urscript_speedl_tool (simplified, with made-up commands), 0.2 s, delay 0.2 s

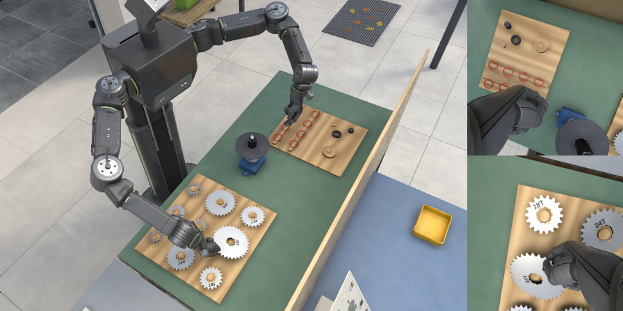R -92 1195 568, 80 45 40, -40 89 -20, 0, tips 18 57 92, 18 65 105, 3 65 106, -8 27 57, -17 28 51. L 148 1061 1016, -71 57 -41, -50 -82 -28, 0, tips 20 -62 87, 18 -69 106, 3 -70 105, -8 -27 57, -17 -29 51. Base. Camera 1259, -3 78 63, 100 4 0

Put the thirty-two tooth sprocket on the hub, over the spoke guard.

right: speedl(in_tool([0.000, 0.000, 0.000, 0.00, 0.00, 0.00]), a=5)
right: rq_move(255)
right: set_thumb([-0.002, -0.001, -0.005])
right: set_index([0.000, 0.000, 0.000])
right: set_middle([0.000, 0.000, 0.000])
right: set_ring([0.000, 0.000, 0.000])
right: set_little([0.000, 0.000, 0.000])
left: speedl(in_tool([0.000, 0.000, 0.000, 0.00, 0.00, 0.00]), a=5)
left: rq_move(254)
left: set_thumb([0.000, 0.000, 0.000])
left: set_index([0.000, 0.000, 0.000])
left: set_middle([0.000, 0.000, 0.000])
left: set_ring([0.000, 0.000, 0.000])
left: set_little([0.000, 0.000, 0.000])
set_base([0.000, 0.000, 0.00])
